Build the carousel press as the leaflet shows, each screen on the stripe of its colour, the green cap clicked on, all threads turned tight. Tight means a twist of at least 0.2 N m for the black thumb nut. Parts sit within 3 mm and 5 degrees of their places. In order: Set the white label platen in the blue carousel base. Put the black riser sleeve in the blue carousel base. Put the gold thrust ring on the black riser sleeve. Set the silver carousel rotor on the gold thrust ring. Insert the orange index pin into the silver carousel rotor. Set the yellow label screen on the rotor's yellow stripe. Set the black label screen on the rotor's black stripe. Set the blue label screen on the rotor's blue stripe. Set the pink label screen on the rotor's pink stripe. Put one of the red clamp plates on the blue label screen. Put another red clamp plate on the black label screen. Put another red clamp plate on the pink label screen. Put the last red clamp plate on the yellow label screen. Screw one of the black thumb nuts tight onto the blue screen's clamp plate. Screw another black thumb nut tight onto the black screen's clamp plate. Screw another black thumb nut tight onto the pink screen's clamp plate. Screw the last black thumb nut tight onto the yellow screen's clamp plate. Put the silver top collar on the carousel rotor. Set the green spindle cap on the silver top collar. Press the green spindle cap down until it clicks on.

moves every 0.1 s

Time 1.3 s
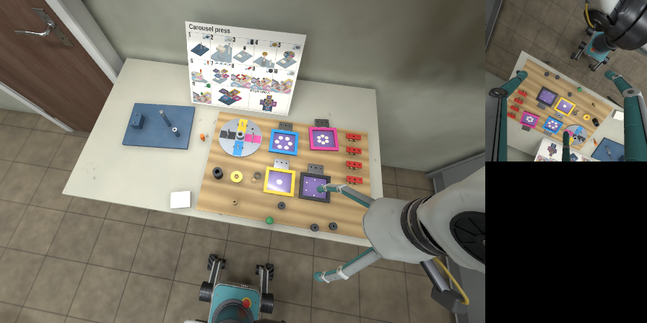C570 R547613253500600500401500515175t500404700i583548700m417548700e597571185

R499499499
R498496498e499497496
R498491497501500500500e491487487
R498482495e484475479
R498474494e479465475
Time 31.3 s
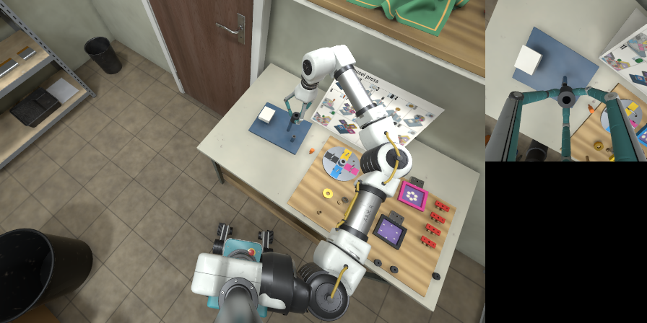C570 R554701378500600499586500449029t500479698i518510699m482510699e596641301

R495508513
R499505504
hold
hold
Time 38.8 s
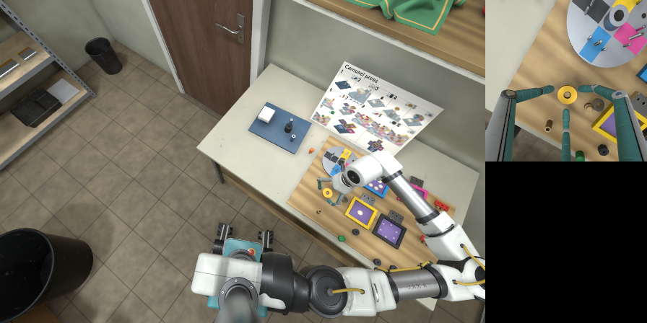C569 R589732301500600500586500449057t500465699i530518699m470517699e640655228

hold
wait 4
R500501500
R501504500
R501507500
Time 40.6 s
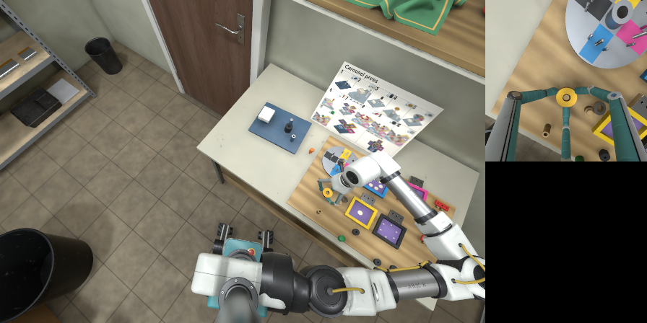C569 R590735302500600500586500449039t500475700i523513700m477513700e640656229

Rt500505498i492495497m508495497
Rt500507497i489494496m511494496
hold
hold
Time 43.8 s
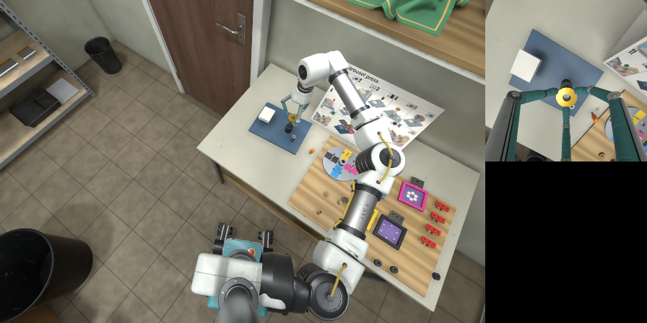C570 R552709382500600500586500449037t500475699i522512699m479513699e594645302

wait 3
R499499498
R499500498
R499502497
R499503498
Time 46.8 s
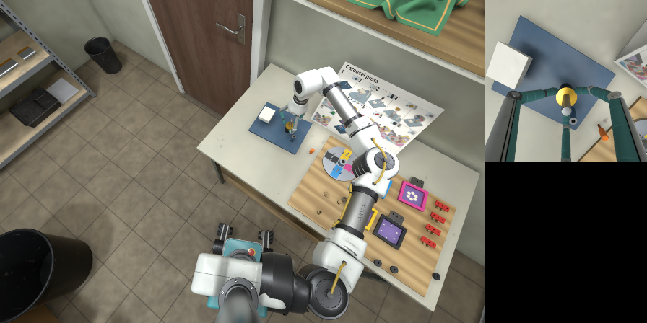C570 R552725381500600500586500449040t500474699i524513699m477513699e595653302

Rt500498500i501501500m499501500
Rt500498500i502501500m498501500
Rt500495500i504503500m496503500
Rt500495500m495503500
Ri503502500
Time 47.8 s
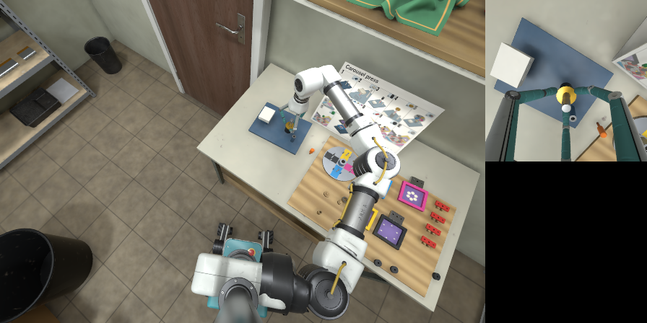C570 R552723381500600501586500449040t500473699i523513698m478513699e595651302

R504437494t500496501m495503501
R515430486
R532443473500499500500
R549470461500497500500
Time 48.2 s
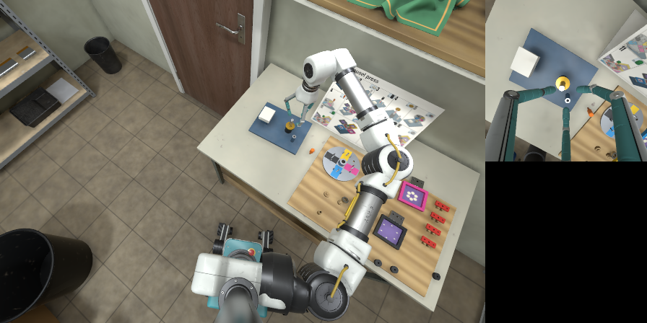C570 R557701378500600501586500450050t500468700i527516700m473516700e599642299

R560498453499495500500
R566517449499494500500
R566524448499493500500e553514444
R565527447499492499500e549515440
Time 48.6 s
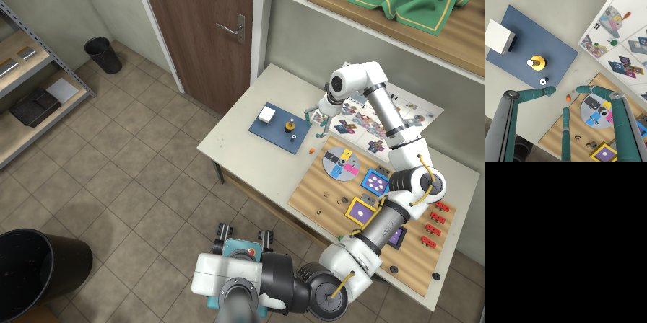C570 R577704362500600501589501455050t500468700i527516700m473516700e617645283

R564527447499492499500e543514439
R564528448499492499500e538515438
R561530451499494500500e532515440
R555535455499495500500
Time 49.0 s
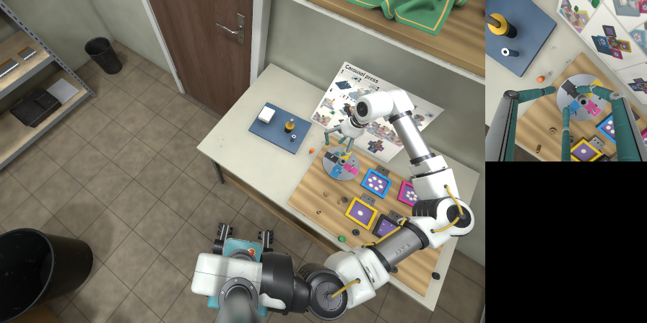C569 R599713346500600501593500463050t500468700i527516700m473516700e630649263

R543534465
R527531477
R513521488
R504512495
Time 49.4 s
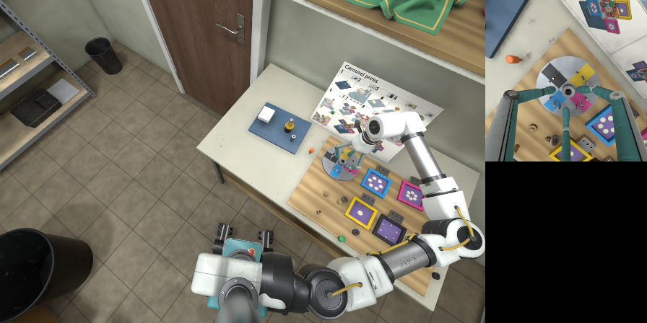C569 R610723338500600500594500465050t500468700i527516700m473516700e635653252

hold
hold
hold
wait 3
R500501501
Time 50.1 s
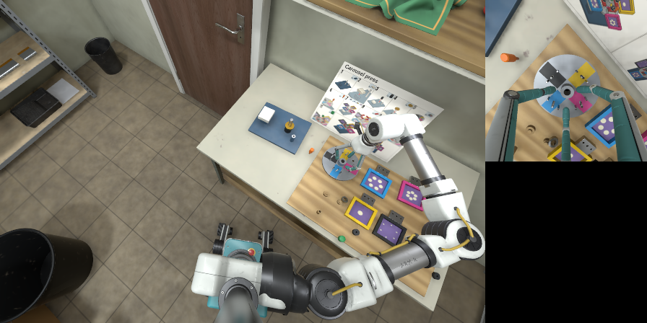C569 R611726337500600500594500465050t500468700i527516700m473516700e635653251

R500504503501500500500
R500511503
R500517502
R500517500
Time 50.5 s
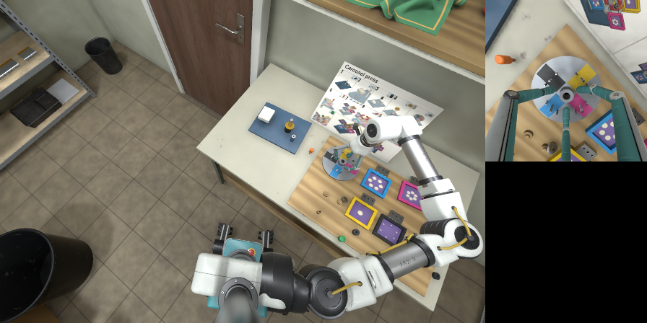C569 R611730338500600500594500465050t500468700i527516700m473516700e635654252

R500514500
R499508499
hold
hold
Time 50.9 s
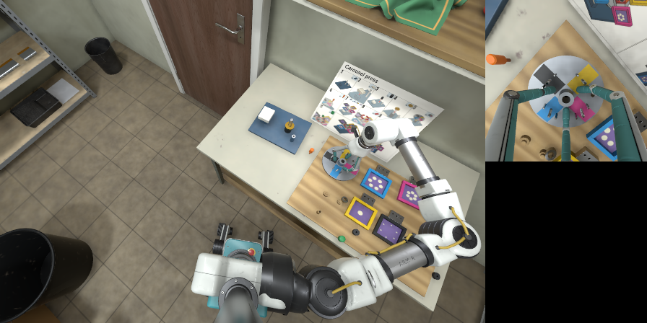C569 R611733338500600501594500465050t500468700i527516700m473516700e635656252

hold
Rt500503500i497498500m503498500
Rt500509500i492496500m507496500
Rt500512500i489494500m511494500
Rt500512500i489494500m511494500
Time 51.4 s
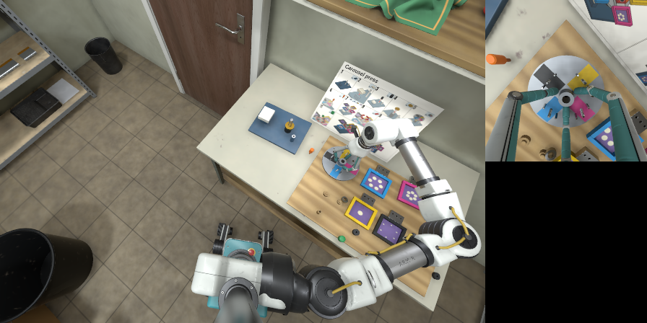C569 R611733338500600501594500465033t500477700i520512700m480512700e635656252

Rt500504499i496497499m504497499
Rt500507497i490494496m511493496
Rt500512495i483490493m518490492
hold
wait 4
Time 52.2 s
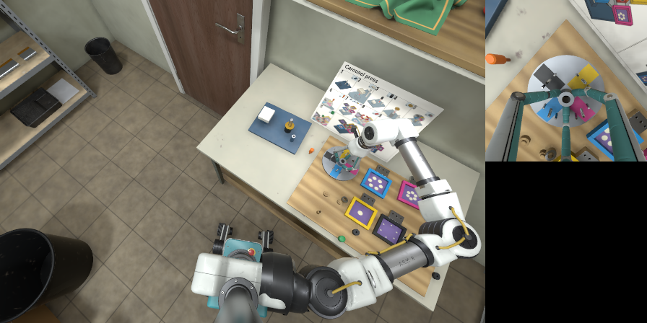C569 R611733338500600501594500465026t500482699i516510699m482510699e635656251

R499497500
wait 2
R498490500
R495481502
R487467508500501500500t500512496i483490493m518490493
R477457515500504500500t500514495i480489492m521488492
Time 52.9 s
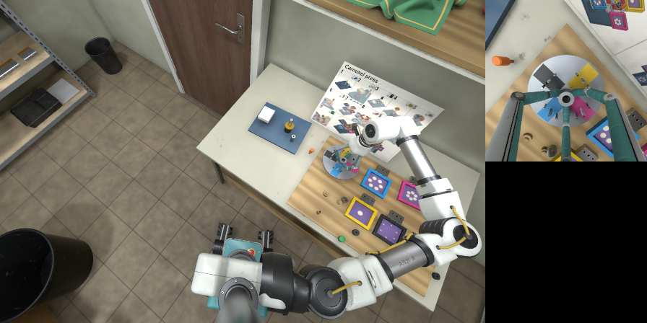C570 R610729339500600500594500465026t500482698i516509699m483510699e634655252

R464453524500513500500t500516494i477487490m523486490e487485533
R454457532500525500500t500517494i476487489m524486489e482486541
R447464536500538500500e476486549
R445470539500548500500e472488551
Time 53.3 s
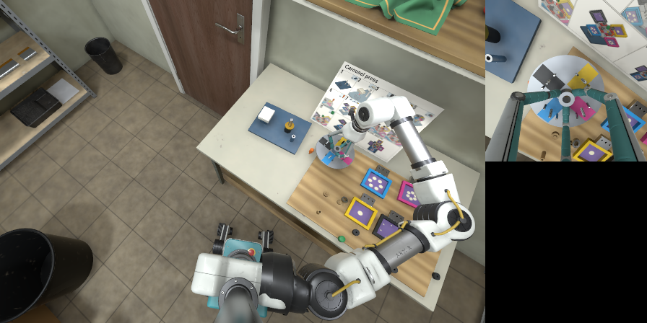C570 R597716348500600500583500445025t500482698i516510699m483509699e629650265

R444472540500554500500e468488551
R444473540500556500500e464488551
R443473540501557500500e462487548
R443473539501556500500e459487546
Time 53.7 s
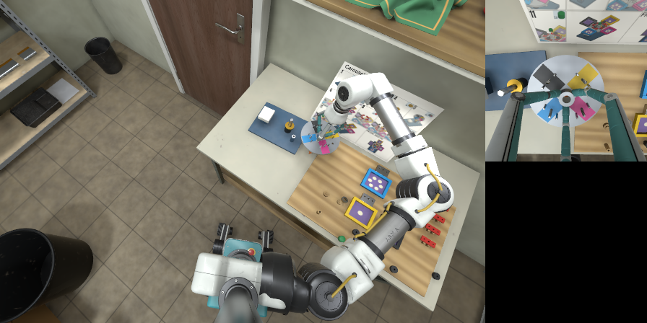C570 R579708362500600500536500407025t500482698i516510699m483509699e617646282

R444475539501553500500i476486489m525488490e456487544
R444476540501546500500
R445484539501533500500
R449493535500521500500
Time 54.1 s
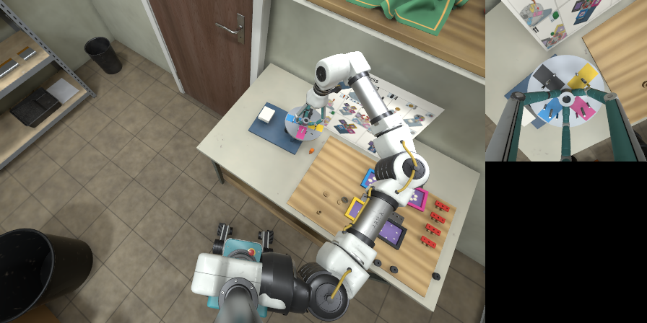C570 R561701375500600500482500402025t500482698i516510699m483510699e602641296

R463504525
R478510514
R491509505
hold
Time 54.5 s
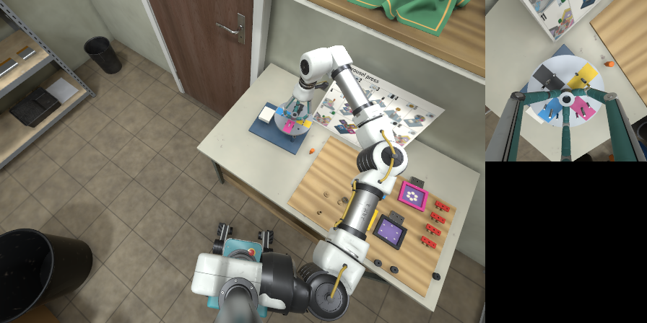C570 R553704381500600500474500404025t500482698i516510699m483510699e593642302

hold
R499497499501500500500
hold
hold
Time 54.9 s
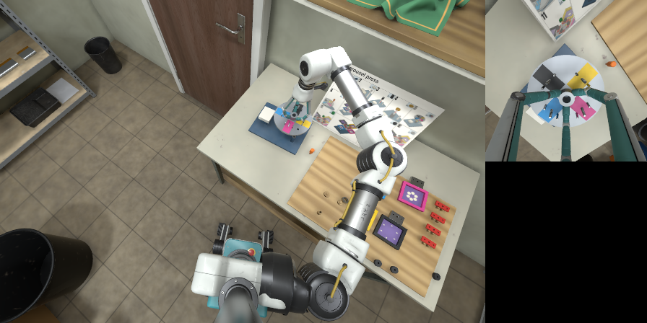C570 R552705381500600500474500404025t500482698i517509699m483510699e593642302

hold
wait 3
R498497498
hold
hold
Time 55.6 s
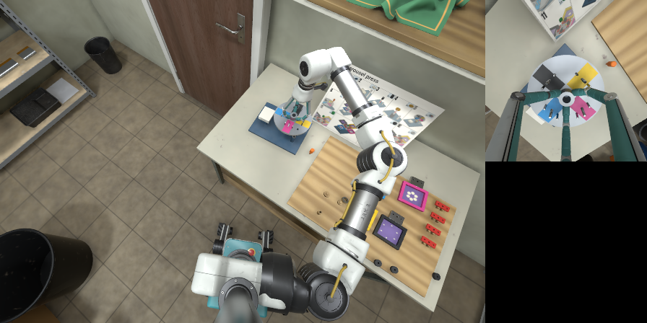C570 R552705381500600501474501404025t500482698i516510699m483510699e593642302

Rt500515495i474487489m525488490
hold
hold
hold
hold
R499497498
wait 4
R499498498498501499500
R500499498497503499500
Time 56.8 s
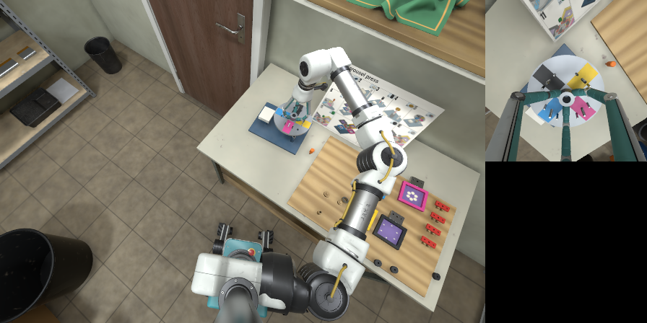C570 R552705381500600500473500404025t500482698i516510699m483510699e593643302

R499501498
R499501498
R499502498i474486488m525489490
R499502499
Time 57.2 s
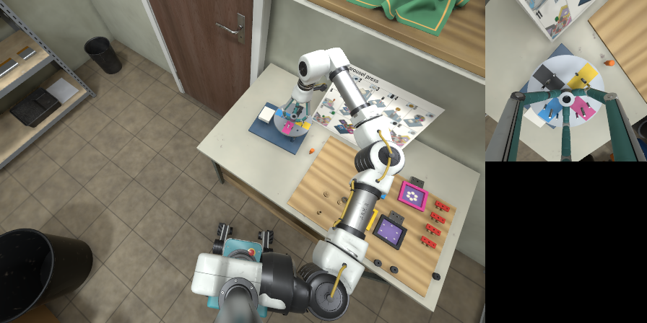C570 R552707381501600498471498404025t500482698i516510699m483510699e592643303

R499502499
R499502499
hold
hold
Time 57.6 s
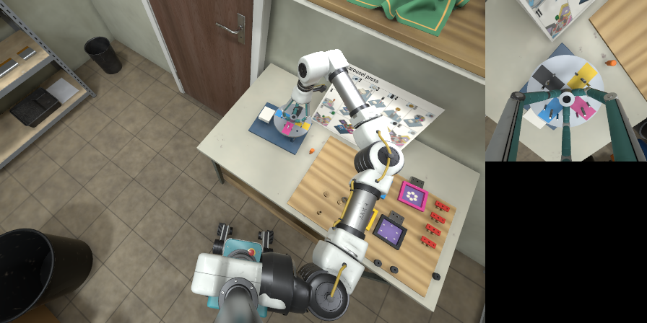C570 R552708381501600498471498404025t500482698i517509699m483510699e592644303

R499498498
hold
hold
R499500498
R499504498
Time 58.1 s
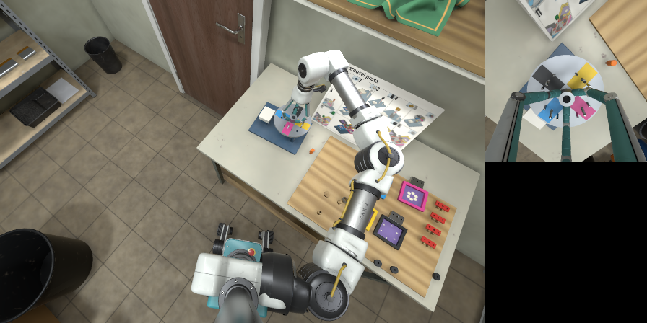C570 R552709381501600498471498404025t500482698i516509699m483510699e593644303

R499513498
R499520498
R500523498
R500520498
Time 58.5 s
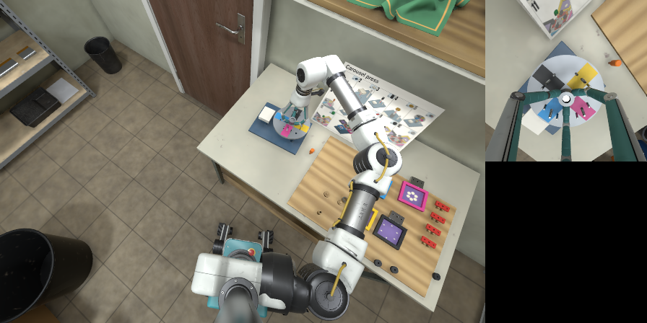C570 R553715381501600498471498404025t500482698i516509699m483510699e593647303

R499515498i474488488
R499510498
R499505498
hold
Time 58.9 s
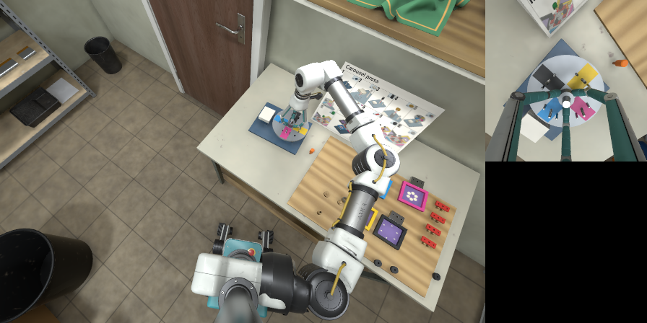C570 R553720381500600498471498404025t500482698i516510698m483510699e594650303

hold
R499499498t500512497i480490492m520492493
Rt500504499i493497498m507497498
Rt500499500i501500500m499500500
Rt500499500i501501500m499501500
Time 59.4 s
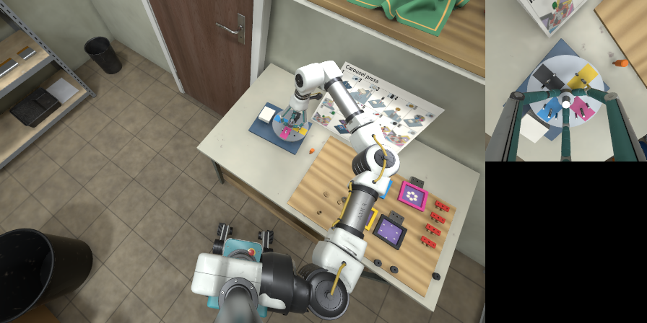C570 R553720381500600498471498404028t500480698i517510699m481510699e594650303

Rt500499500i501501500m499501500
R499499499t500498500i502501500m499501500
Rt500495500i505503500m496503500
Rt500493500i505503500m496503500
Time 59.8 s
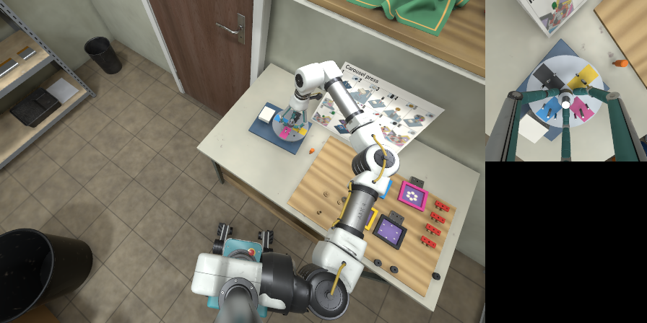C570 R553720381501600498471498404036t500476699i521512699m478513699e594650303

Ri504502500
R499498499t500498501
R499495499t500499501
R499488499t500507499i491494498m510494498
